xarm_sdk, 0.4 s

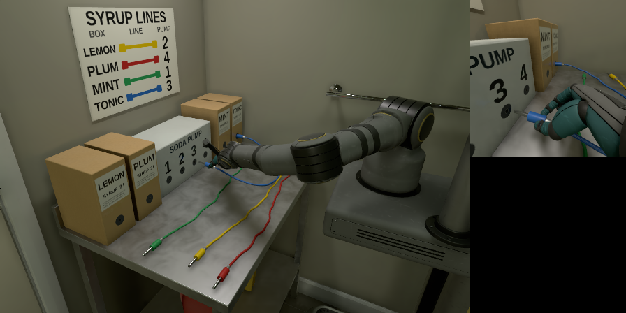R 600 -38 54, 73 -4 -68, -5 -100 1, 3, tips 14 28 104, 15 50 105, 5 38 53. Base. Camera 105 769 539, 41 -81 -43, -89 -45 0
arm.set_servo_cartesian([600.3, -37.9, 54.3, 179.6, -47.3, -2.5])
arm.set_gripper_position(36)
arm.move_thumb(14.1, 28.2, 104.0)
arm.move_index(14.6, 50.4, 104.9)
arm.move_middle(5.5, 38.1, 52.7)
base.move(0.0, 0.0, 0.0)

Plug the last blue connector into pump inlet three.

arm.set_servo_cartesian([613.3, -38.3, 52.2, 179.6, -44.4, -2.1])
arm.set_gripper_position(0)
arm.move_thumb(16.1, 44.3, 98.3)
arm.move_index(16.3, 34.2, 98.2)
arm.move_middle(5.5, 38.1, 52.6)
